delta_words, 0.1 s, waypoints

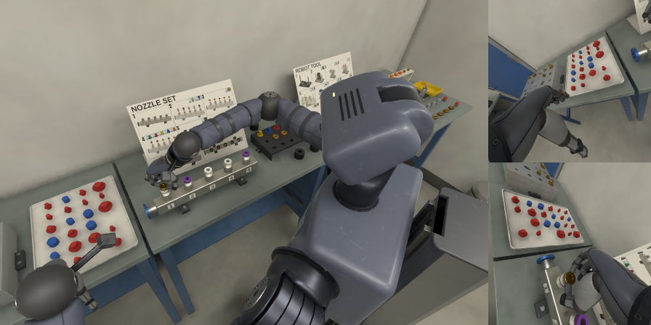R -254 648 541, 0 100 0, -97 0 25, 12, tips 17 28 106, 18 65 108, 6 45 64, -10 42 58, -22 41 52. L -360 593 208, 0 100 0, 83 0 -56, 96, tips 15 12 123, 21 -106 124, 4 -106 125, -13 -107 122, -28 -104 102. Base. Camera 761, 1 70 71, 100 -1 0

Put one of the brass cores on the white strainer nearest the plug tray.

R down 5 tipaway 0 close 12t500502499i501496498m500500501r500500500l501499501 B500500499
